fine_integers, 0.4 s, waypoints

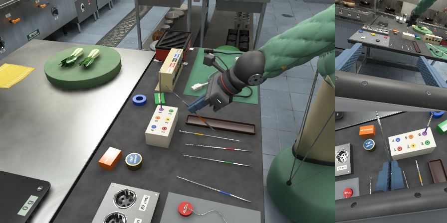R 558 -711 193, 0 -69 -72, -100 -1 0, 4. L 750 105 323, 2 -99 -11, -100 -2 -1, 110. Camera 1167 -629 677, -75 -20 -63, -25 97 -1
55791,-71109,19329,17819,-17718,7136,401,74992,10513,32265,12986,-12924,11776,11000

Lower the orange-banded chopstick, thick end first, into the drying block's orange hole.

53532,-71629,20921,17341,-17173,7699,0,74992,10476,32278,12994,-12943,11785,11000
